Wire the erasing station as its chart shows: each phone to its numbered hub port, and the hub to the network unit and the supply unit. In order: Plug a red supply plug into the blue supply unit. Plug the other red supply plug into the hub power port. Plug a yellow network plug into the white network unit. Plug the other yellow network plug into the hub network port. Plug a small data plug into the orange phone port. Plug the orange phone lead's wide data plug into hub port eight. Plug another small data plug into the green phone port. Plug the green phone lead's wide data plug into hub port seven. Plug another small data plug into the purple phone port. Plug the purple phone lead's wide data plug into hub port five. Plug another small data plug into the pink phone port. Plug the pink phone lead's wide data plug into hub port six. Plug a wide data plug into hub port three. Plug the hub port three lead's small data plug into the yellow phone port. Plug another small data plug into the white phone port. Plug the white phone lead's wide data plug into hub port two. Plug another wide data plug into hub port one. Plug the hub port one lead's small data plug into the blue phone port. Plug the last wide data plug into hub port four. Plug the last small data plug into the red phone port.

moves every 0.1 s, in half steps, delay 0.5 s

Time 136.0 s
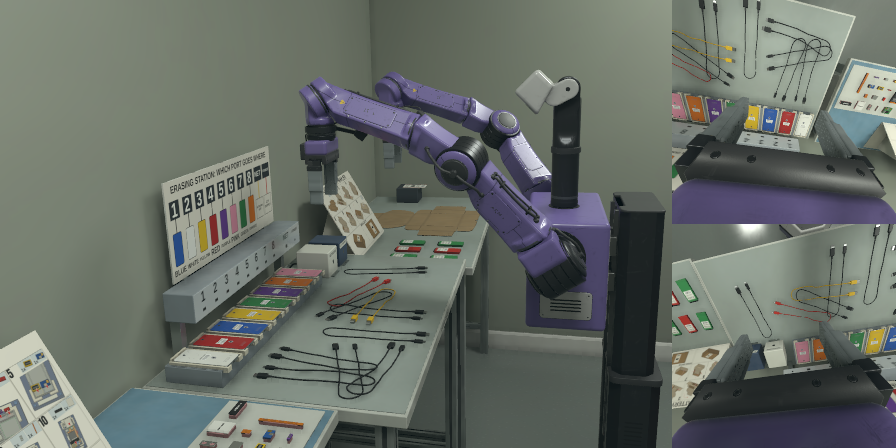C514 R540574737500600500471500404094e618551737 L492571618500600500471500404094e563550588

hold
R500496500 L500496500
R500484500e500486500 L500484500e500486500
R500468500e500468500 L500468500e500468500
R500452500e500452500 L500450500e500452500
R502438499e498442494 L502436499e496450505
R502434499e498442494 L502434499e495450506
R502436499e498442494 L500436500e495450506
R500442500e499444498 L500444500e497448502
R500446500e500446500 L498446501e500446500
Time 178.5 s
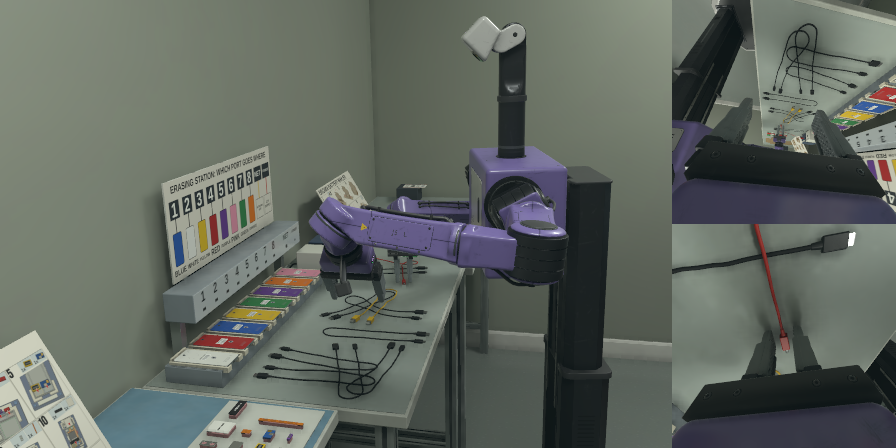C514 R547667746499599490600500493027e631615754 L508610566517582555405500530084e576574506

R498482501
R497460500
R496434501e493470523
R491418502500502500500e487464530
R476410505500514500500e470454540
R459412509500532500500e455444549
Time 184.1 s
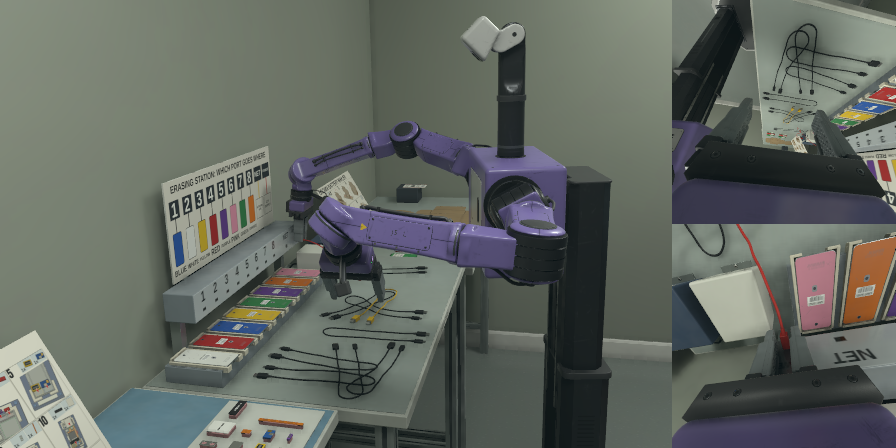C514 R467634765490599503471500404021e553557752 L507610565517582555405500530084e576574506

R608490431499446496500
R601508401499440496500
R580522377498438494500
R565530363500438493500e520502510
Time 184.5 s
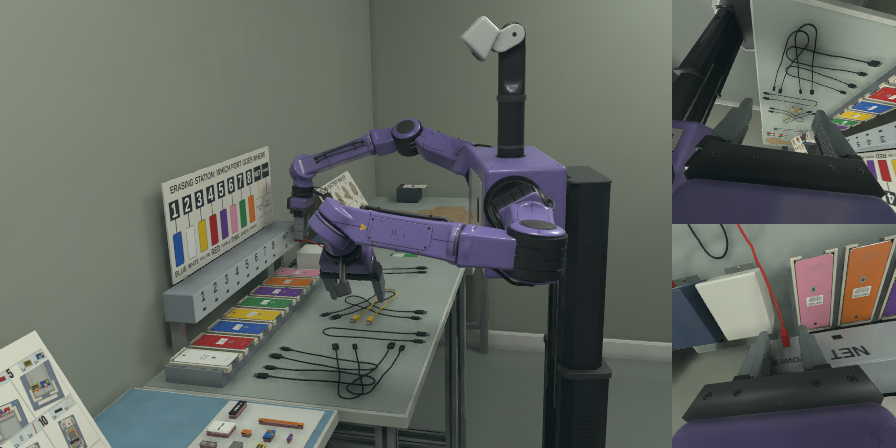C514 R468631765490599503471500404040e555555753 L507610566517582555405500530084e576574506

R555534358500440493500e500502500
R555534358501440494500e487500492
R555534358501440494500e474494485
R557534359501440494500e464492479
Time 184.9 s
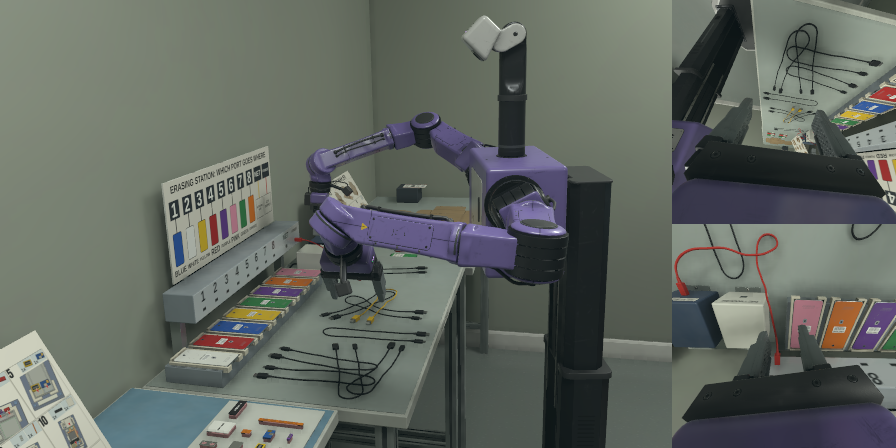C514 R482628758490600501492500400040e570552762 L508610566517582555405500530084e576573506

R555534358501440494500e457488473
R554536359500440497500e448490464
R554536359500440497500e441488455
R554534359502440496500e432492446
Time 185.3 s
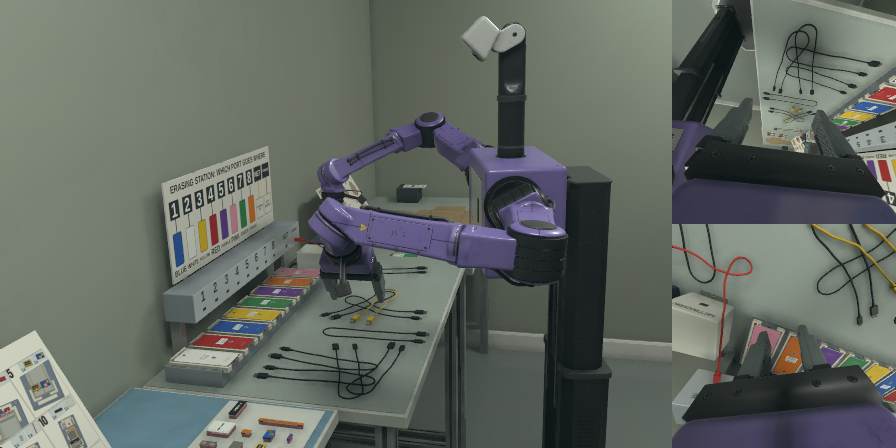C514 R494633733494600499531501405040e572552763 L507610565517582555405500530084e576574506

R554534359502440496500e423498435
R553536362502442496500
R549542370500446497500
R543548385500452497500
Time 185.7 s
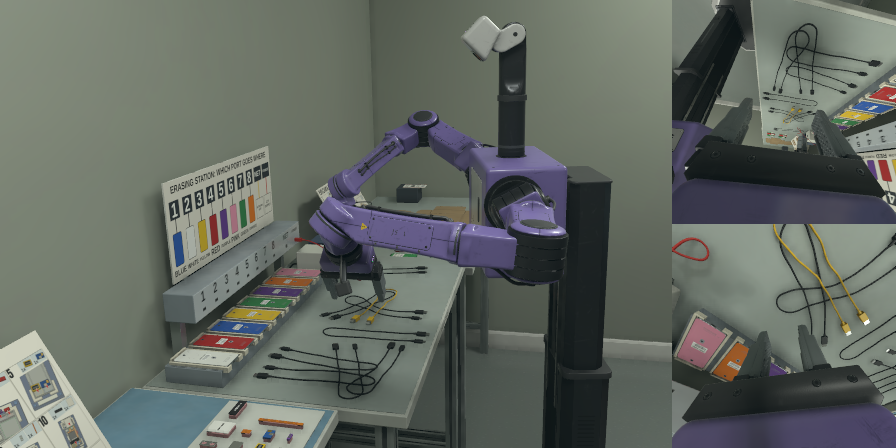C514 R502638710497600498561501421040e565550758 L508610566517582555405500530084e576574506

R531550421500466500500
R517548457e465528467
R506534485
hold
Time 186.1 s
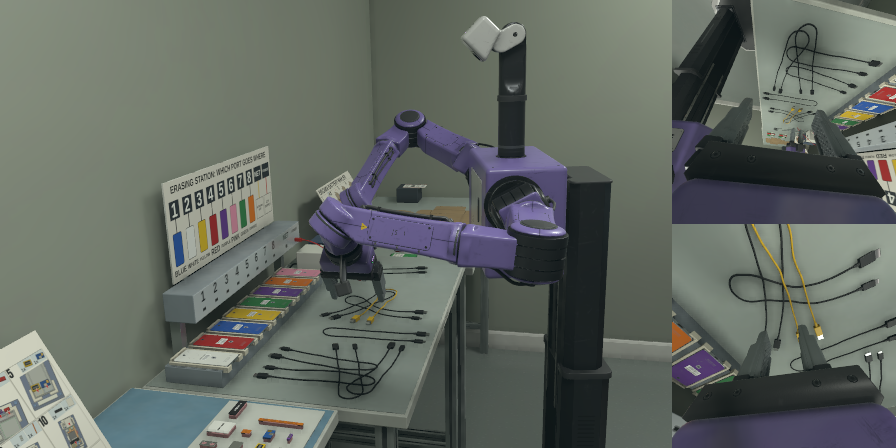C514 R511644687499600500584501446040e553549748 L508610566517582555405500530084e576574506

hold
R500502500
hold
hold
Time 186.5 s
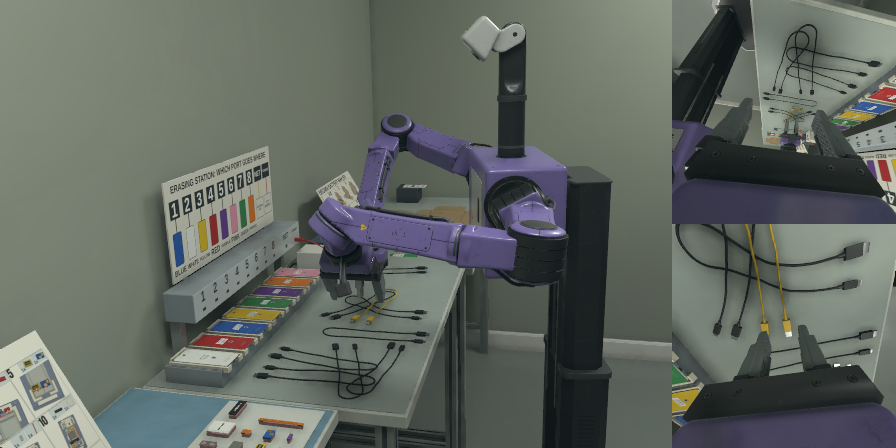C514 R517652672500600501594500465040e543551737 L507610565517582555405500530084e576574506

R500522500499500498490
R500544500499502498500
R502560499
R500562500
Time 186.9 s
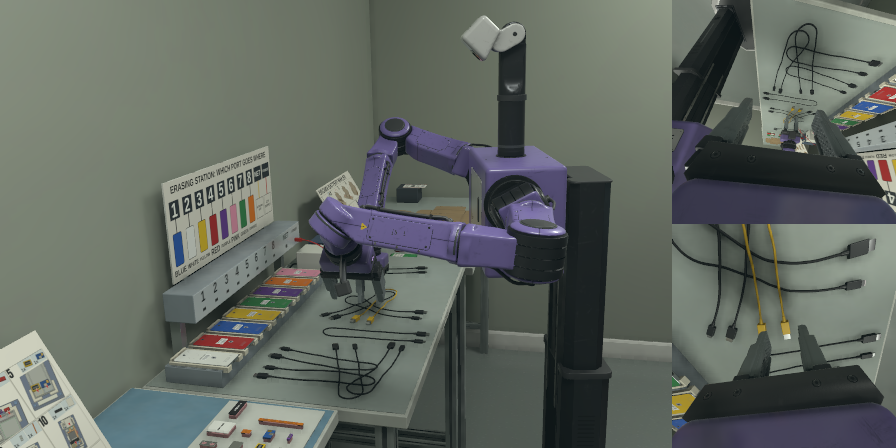C514 R517654672499600500594500465040e542553737 L507610566517582555405500530084e577573506

R499552498
R502538499e490526493
R500522500
hold
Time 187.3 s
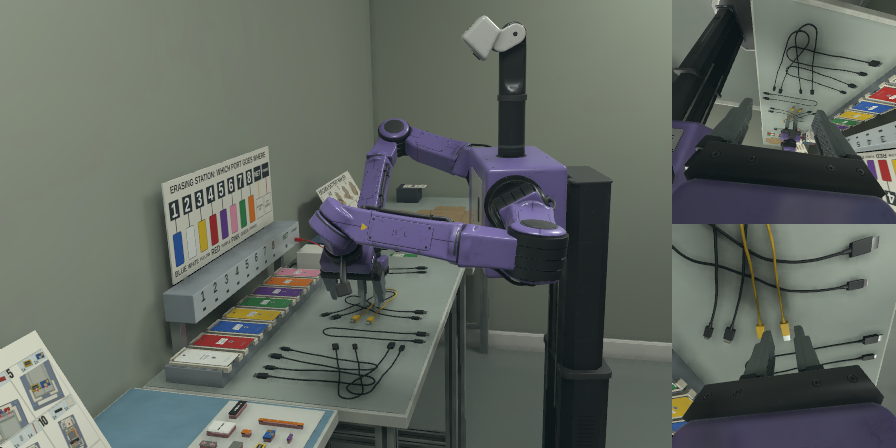C514 R517657671500600500594500465030e541555737 L508610566517582555405500530084e577573506

hold
R500500500500500500470
hold
hold
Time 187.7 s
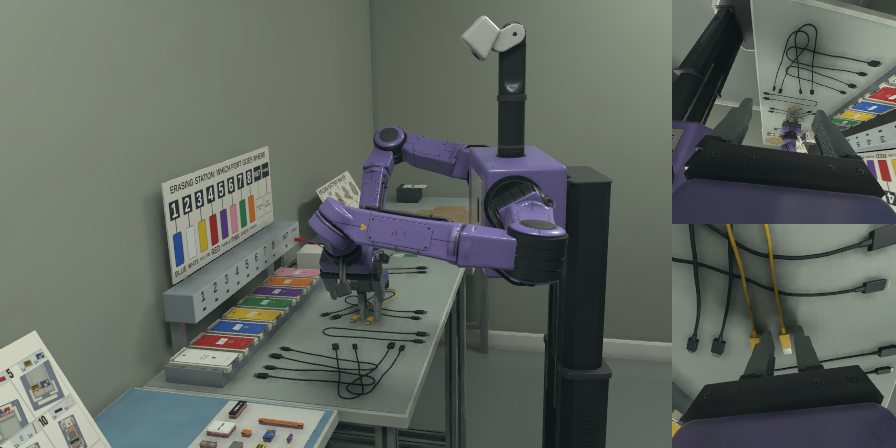C514 R517666671500600500594499465030e538559734 L507610565517582555405500530084e577573506

hold
hold
hold
R503484500
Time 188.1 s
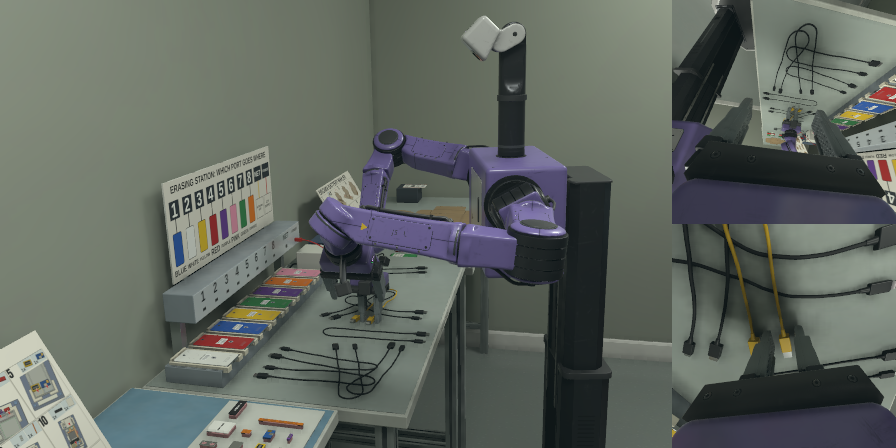C514 R517668671500600499594500465030e538561734 L507610566517582555405500530084e577573506

R504468499
R507444500500502500500
R508426504498504501500e529458528
R510400517491514504500e555450556
R510382533482522509500e586450588
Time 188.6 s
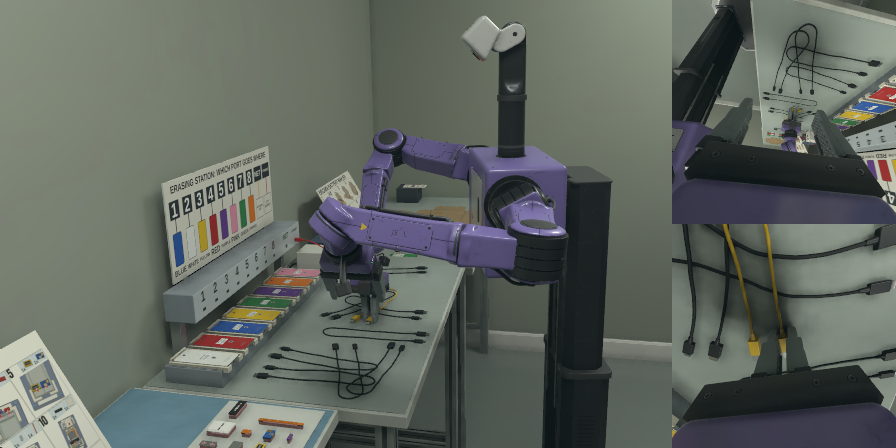C514 R517667671500600500594500465013e538561734 L507610566517582555405500530084e577573506

R508366547474530512500e617458612
R508360557471534515500e641478619
R506356561469536516500e654500614
R503356560469538519500e660524602
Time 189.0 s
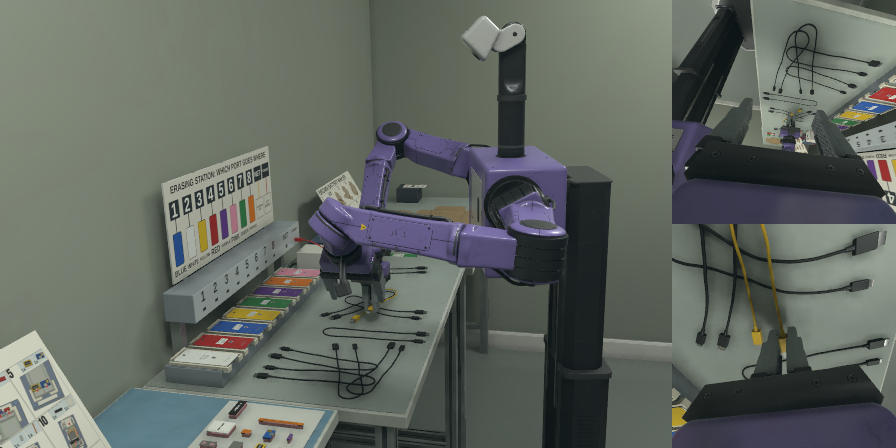C514 R518658672499600499593500463013e540556736 L507610565517582555405500530084e576573506

R502356559471538522500e657542585
R501354557473538523500e643564567
R501352554474538525500e626578550
R503350553475538527500e598590534
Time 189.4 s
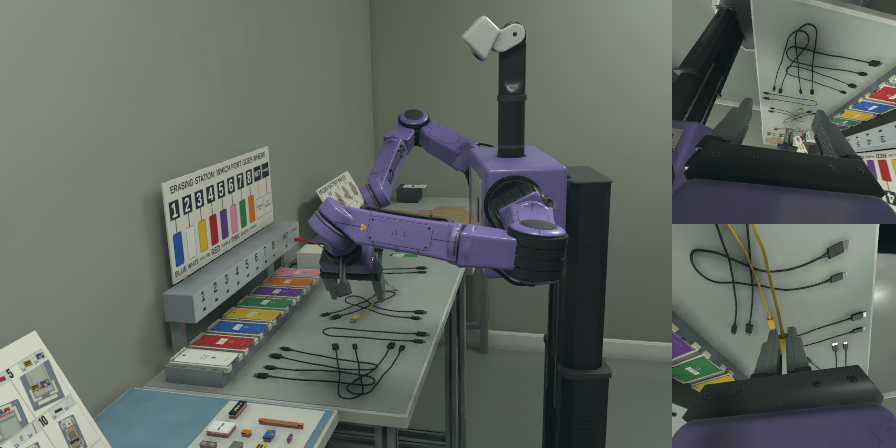C514 R519636679491599486586500448013e557548752 L507610566517582555405500530084e576573506

R501348552476538528500
R503346550477540530500
R501344547480540530500
R499348541480538530500
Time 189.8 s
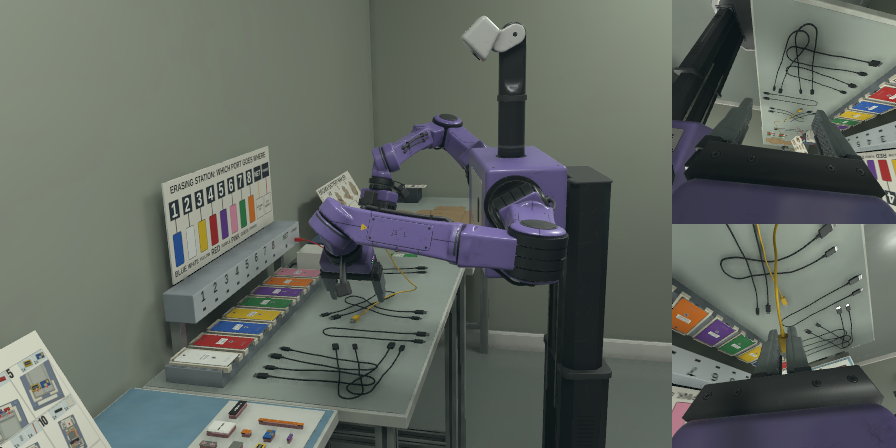C514 R520612689474593473572500431013e584554768 L508610565517582555405500530084e576574506

R488366514485532526500
R477388483488526521500e477442493
R465412454494518515500
R460428437494514512500
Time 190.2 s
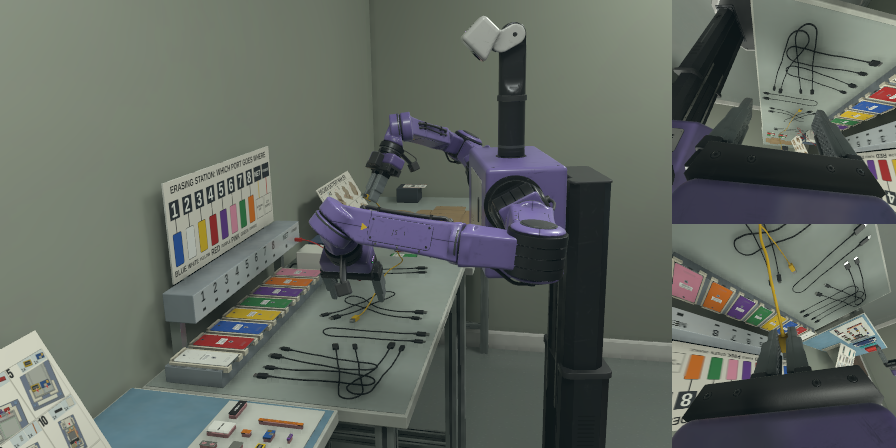C514 R520587697453583469556500417013e599568773 L507610566517582555405500530084e577574506

R457434433496510511500
R459436433496510511500
R459436436496510511500
R459438436496510511500
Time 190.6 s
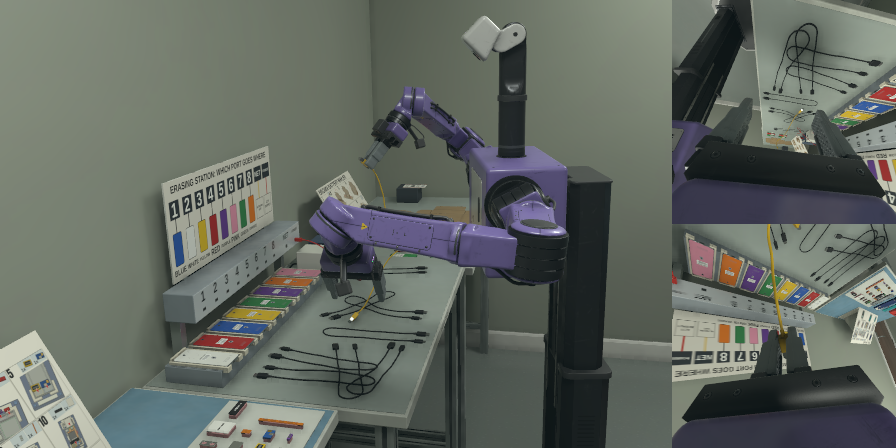C514 R519567700438573472541500409013e600566773 L508610566517582555405500530084e576574506

R457438437497510512500
R458436434497510512500
R461426442496508511500
R467414450497508510500e469440446
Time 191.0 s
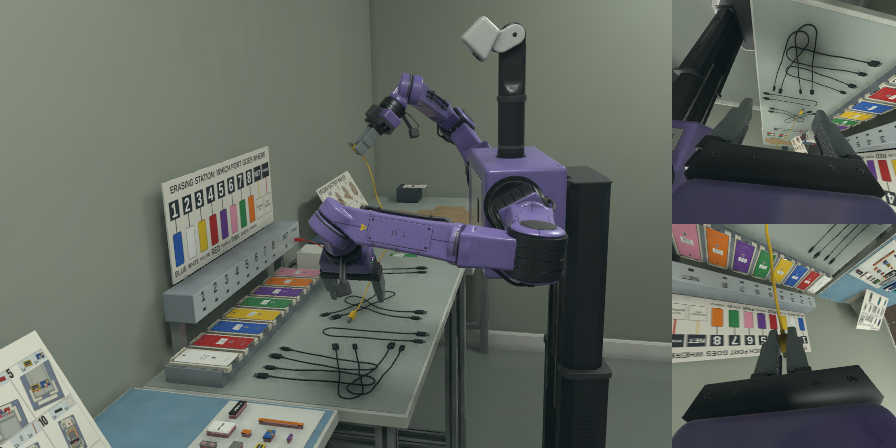C514 R512556690432569475534500406013e592551768 L507610565517582555405500530084e576574506

R477398470496506508500e466458455
R489386486498506507500e473464461
R495382496e485466464
R498384501499504506500e495464461
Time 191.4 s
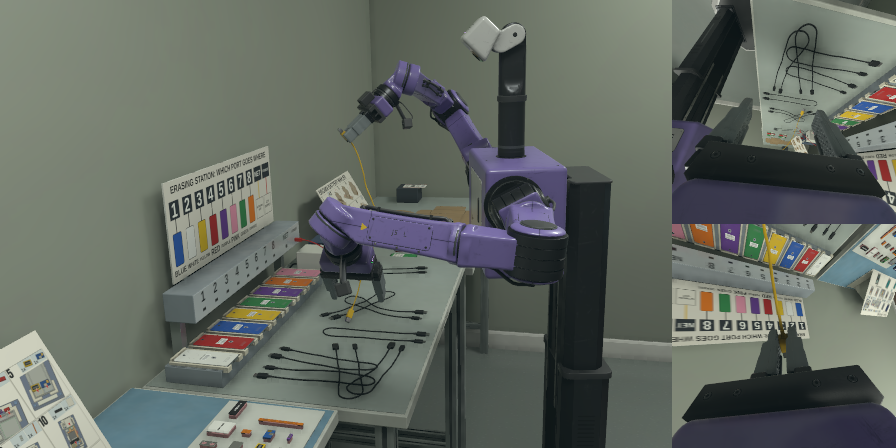C514 R504544678426564479528500404013e586537760 L507610566517582555405500530084e576574506

R500400500
R502418499
R502450499
hold
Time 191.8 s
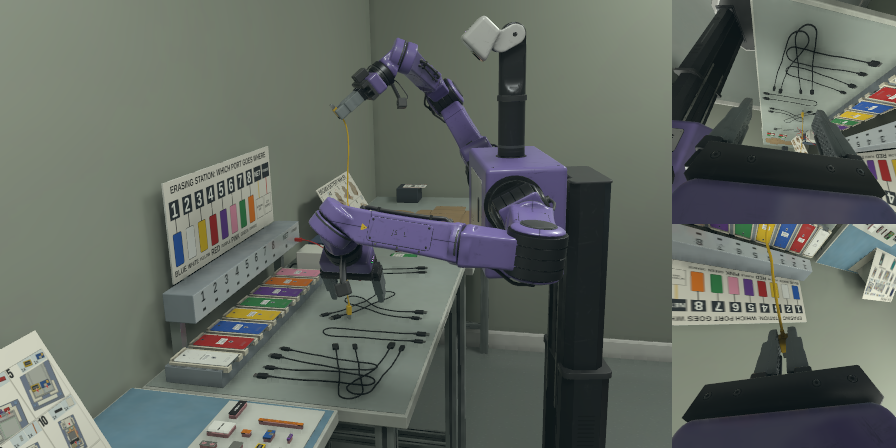C514 R501527673423560480524499403013e581528752 L507610565517582555405500530084e576574506

hold
hold
hold
R500500500
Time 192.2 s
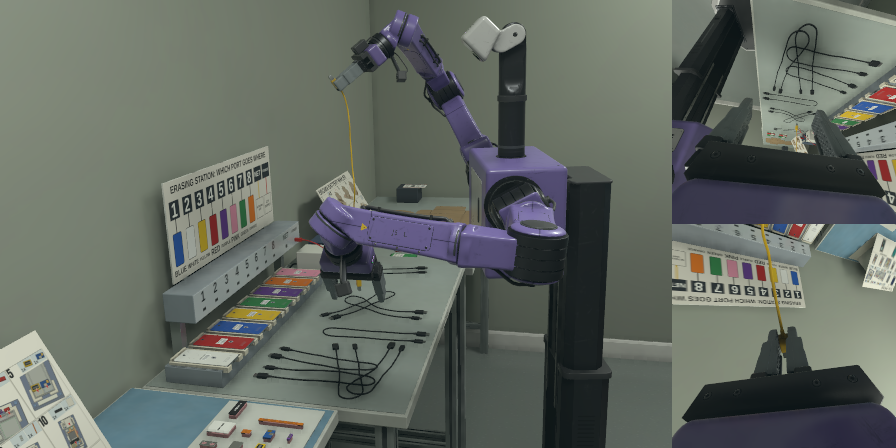C514 R501513673422559481523500403013e580522746 L508610565517582555405500530084e576574506

hold
hold
hold
hold
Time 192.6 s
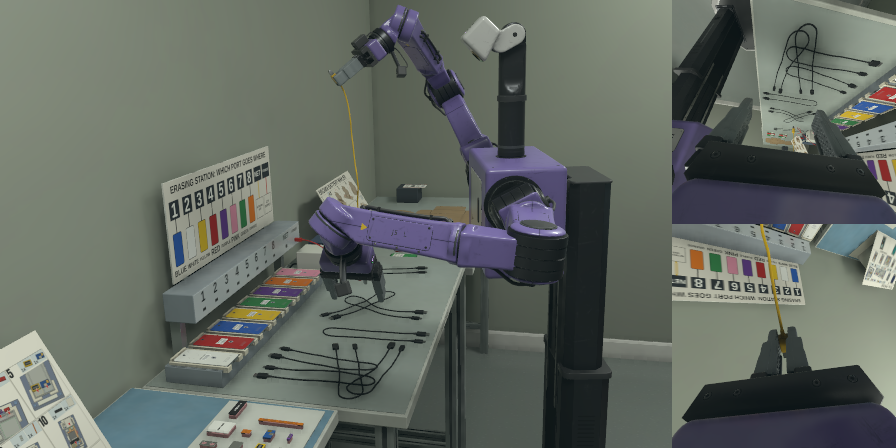C514 R501510673421559481523500403013e580521745 L507610566517582555405500530084e576574506

hold
hold
hold
hold
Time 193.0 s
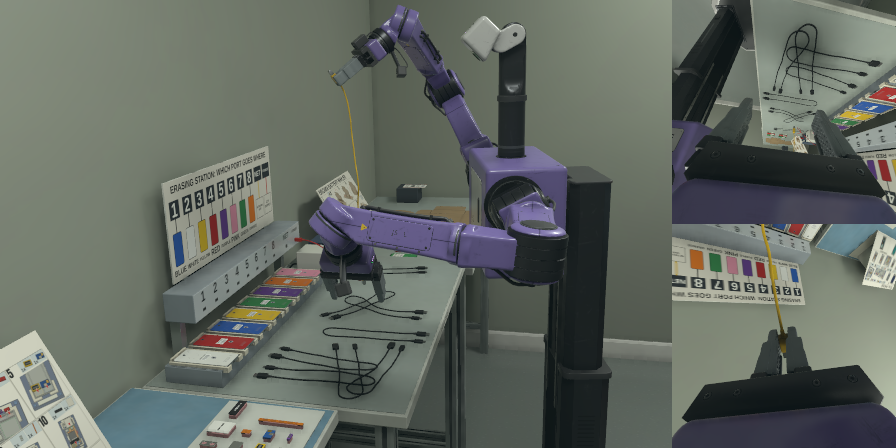C514 R501510673421559481523500403013e580521745 L507610565517582555405500530084e576574506

hold
hold
hold
hold
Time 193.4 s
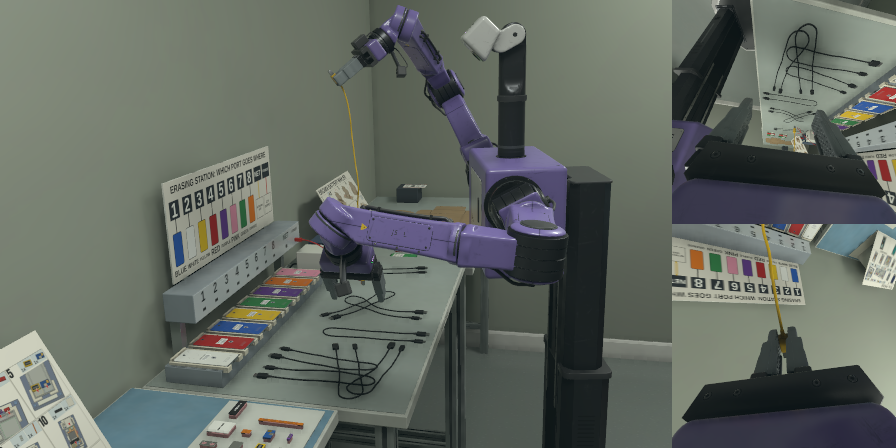C514 R501510673421559481523500403013e580521745 L507610566517582555405500530084e576574506

hold
hold
hold
hold
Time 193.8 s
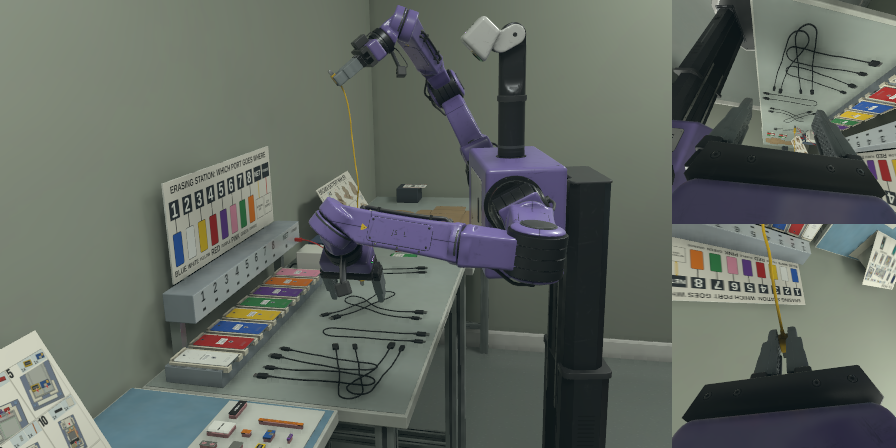C514 R501510673421559481523500403013e580521745 L507610566517582555405500530084e576574506

hold
hold
hold
hold
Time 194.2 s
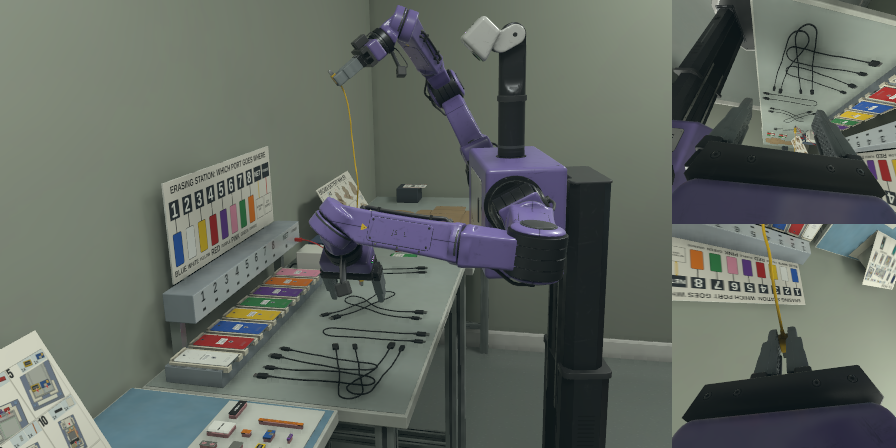C514 R501510673421559481523500403013e580521745 L507610565517582555405500530084e576574506

hold
hold
hold
R501516504500514503500e496502501
R499536508498530504500e494502499
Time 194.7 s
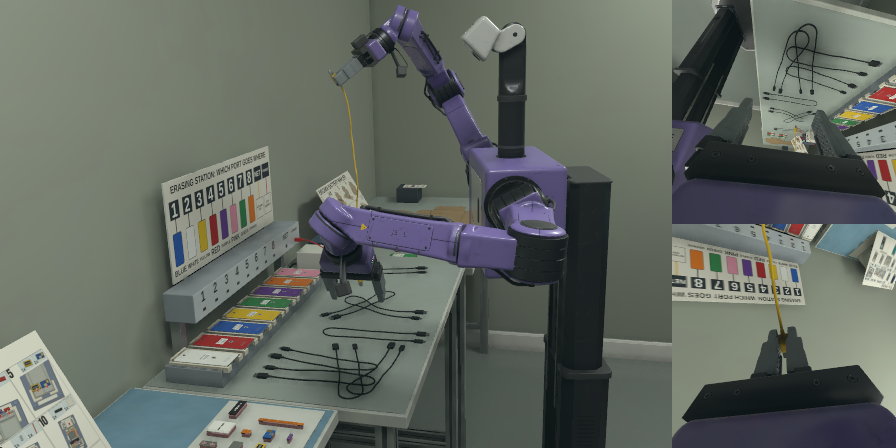C514 R501510673421559481523500403013e580521745 L507610566517582555405500530084e576574506

R501560514499548506500e491498494
R502574516500560507500e488492484
R505582516502564509500e488484474
R505582516502562509500e486482468
R504570512502546506500e483488475
R503556508501528504500e484496485
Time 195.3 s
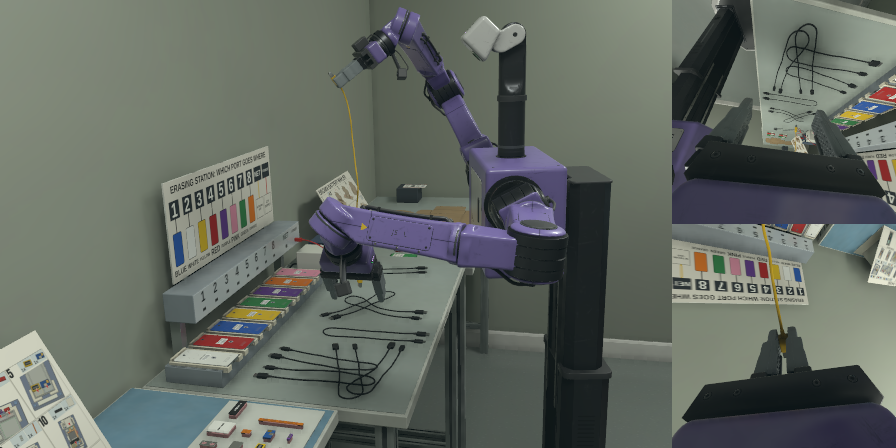C514 R501512674420558486517500401013e580522745 L507610566517582555405500530084e576574506

R501542504
R500536507
R508542521499502496500
R517552540498500494500
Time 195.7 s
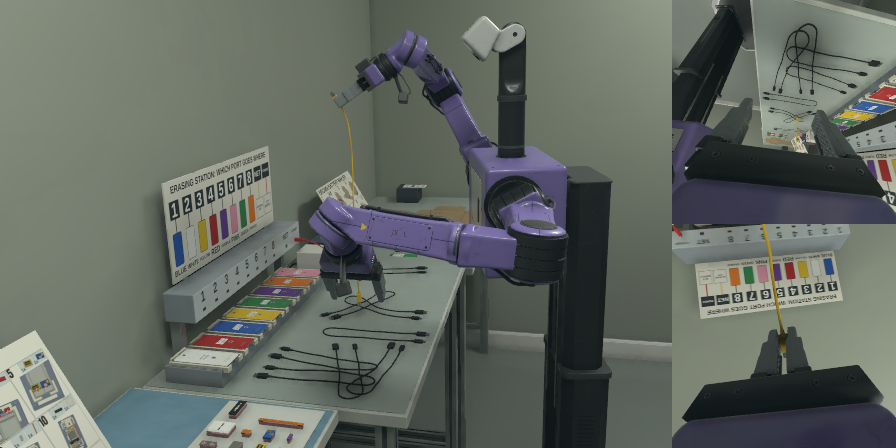C514 R501525676417554514483500402013e578520742 L507610565517582555405500530084e576574506

R529564565497500490500
R538570587495500486500e532564581
R539572601495500484500e538578587
R537574605494502482500e541590587
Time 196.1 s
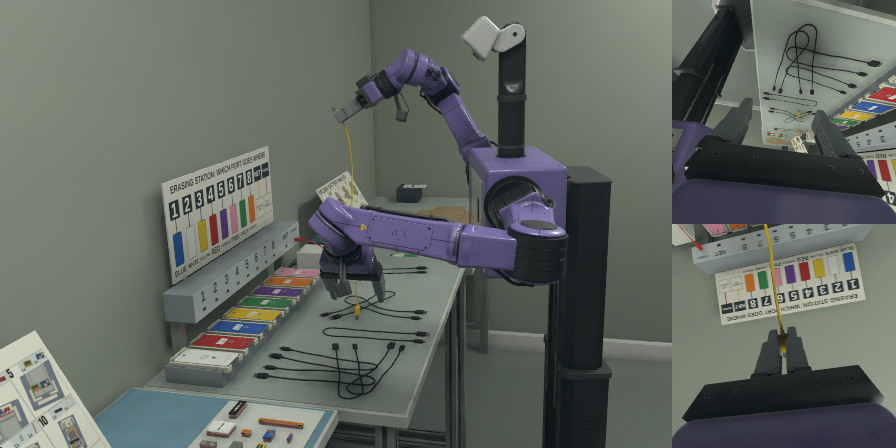C514 R501533677419553525471500404013e576520740 L507610565517582555405500530084e576574506

R532580609496502481500
R528586609494502479500
R527594618496500478500
R529602624495500476500
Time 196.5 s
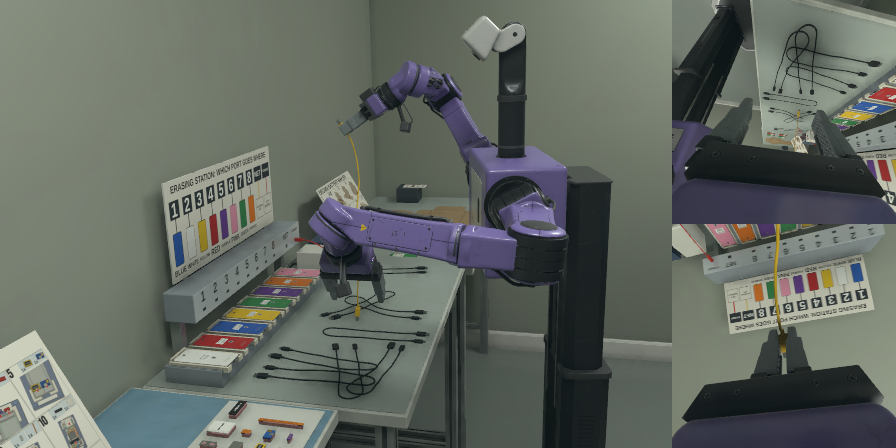C514 R505542686421556524471500404013e580526750 L507610565517582555405500530084e577574506

R536608631493500475500
R545614632492502473500
R551614634492502473500
R556614633494502472500
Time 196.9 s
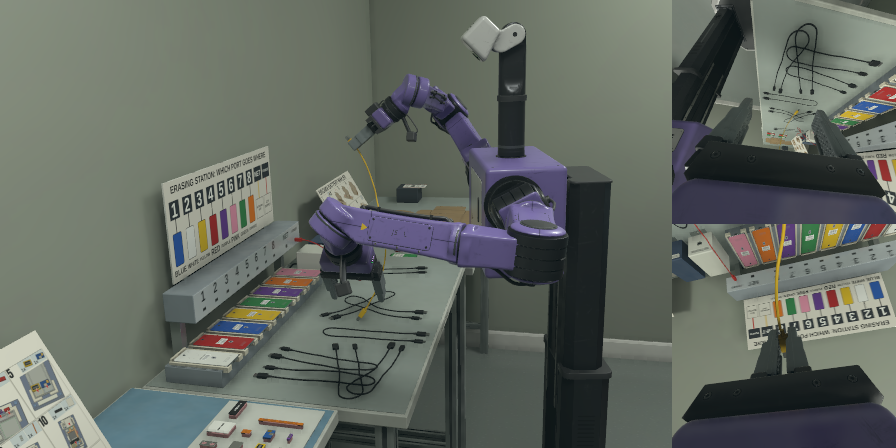C514 R511555703427565522471499404013e587542764 L507610566517582555405500530084e577574506

R564614627493500470500
R568618619493500470500
R561624607491502469500
R547632592491502464500
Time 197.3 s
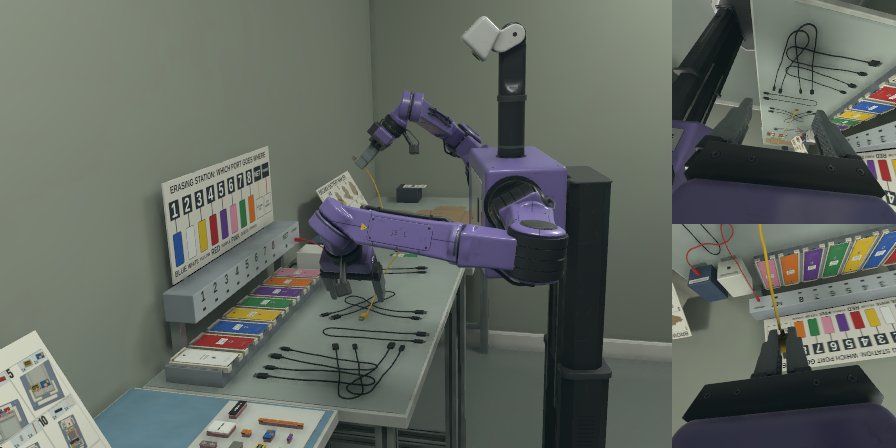C514 R516572724436574519471499404013e599567773 L507610566517582555405500530084e577574506

R524640575490502460500
R503644558490500457500
R483644540489500456500
R470644530487500457500e453454528
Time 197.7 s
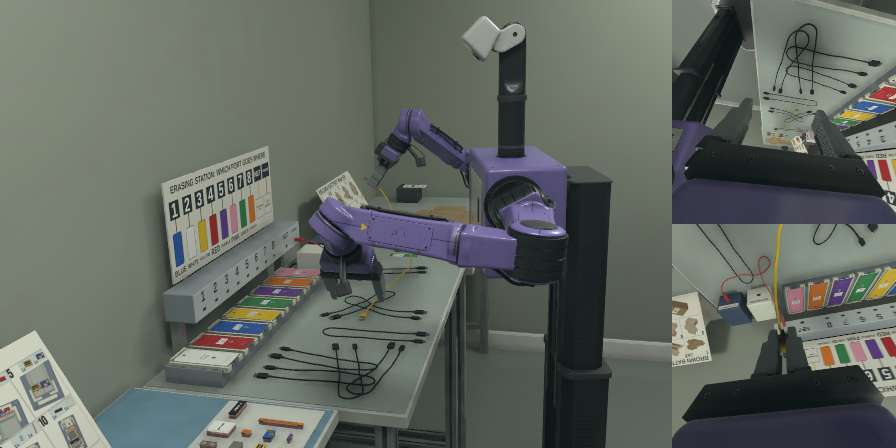C514 R526591745448584515471499404013e615593770 L507610566517582555405500530084e577574506

R459640526487500457500e432438536
R453636528487500460500
R445618534491500469500
R439598541496500481500
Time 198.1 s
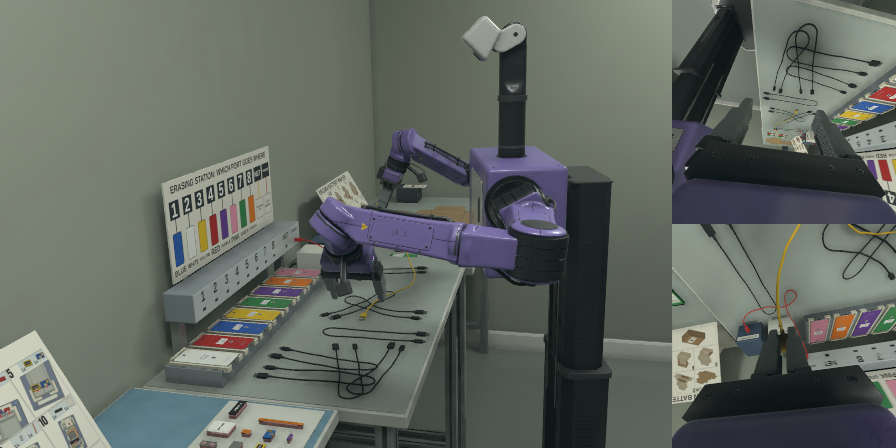C514 R531613759466594510470499404013e622602765 L508610566517582555405500530084e577574506

R432574546498502491500
R429558546
R426544538
R429538529502500503500
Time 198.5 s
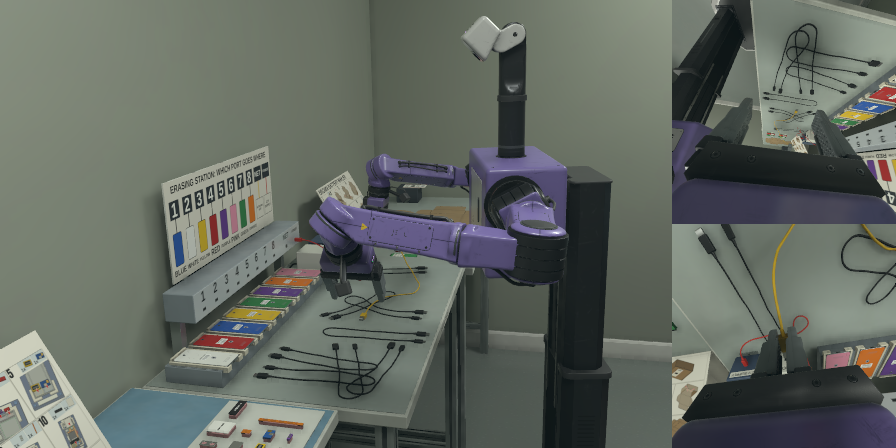C514 R525637763491600502471499404013e613592770 L508610566517582555405500530084e577574506

R436530521
R446524515
R458514511
R469506509
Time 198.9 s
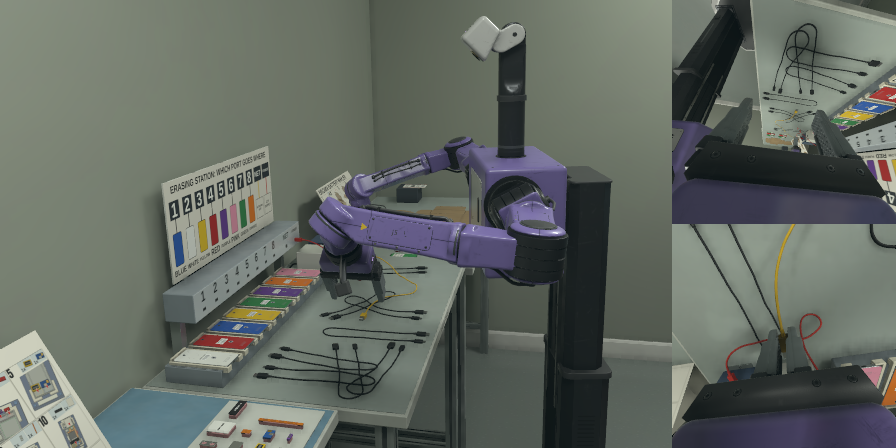C514 R515652769502600499470500405013e594570773 L507610566517582555405500530084e577574506

R475500507
R478500507
R476500508
R474500509
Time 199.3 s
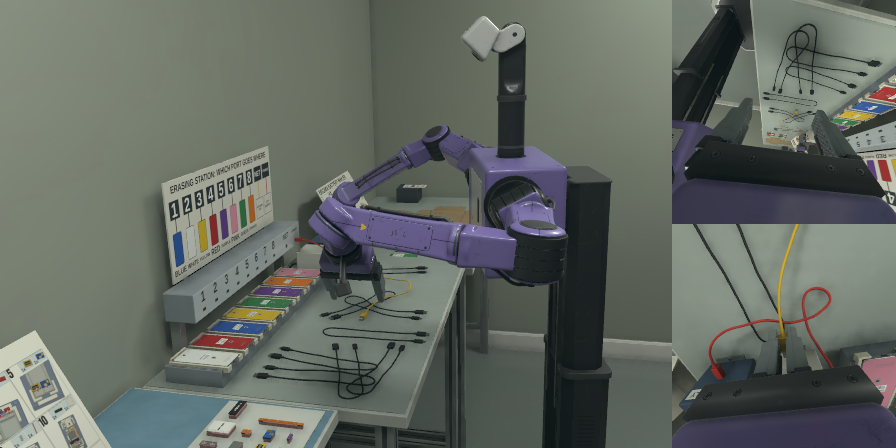C514 R505658773501600500470500405013e578563769 L507610566517582555405500530084e576574506

R472498509
R470500510
R476500508
hold
